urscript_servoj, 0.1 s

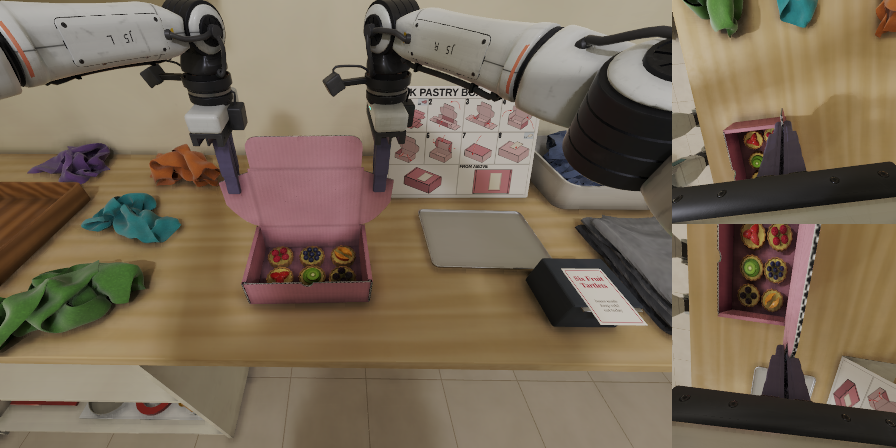R joints 104 1 -105 37 -72 93 -57, 610 -82 184, 0 -4 -100, 100 3 0, 2. L joints 110 20 -115 55 -66 88 -57, 601 204 184, 0 4 -100, 100 5 0, 2. Torso joints 371. Base. Camera 152 0 505, 73 1 -69, 1 -100 0
servoj([1.8110, 0.0174, -1.8355, 0.6493, -1.2538, 1.6303, -0.9933]) # right
rq_move(252) # right
servoj([1.9237, 0.3429, -2.0145, 0.9543, -1.1519, 1.5390, -0.9957]) # left
rq_move(252) # left
set_torso([0.371])
set_base([0.000, 0.000, 0.0000])

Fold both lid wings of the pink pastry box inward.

servoj([1.8215, 0.0480, -1.8411, 0.7072, -1.2417, 1.6260, -0.7731]) # right
rq_move(255) # right
servoj([1.9350, 0.3479, -2.0252, 0.9842, -1.1345, 1.5331, -0.7815]) # left
rq_move(255) # left
set_base([0.000, 0.000, 0.0002])
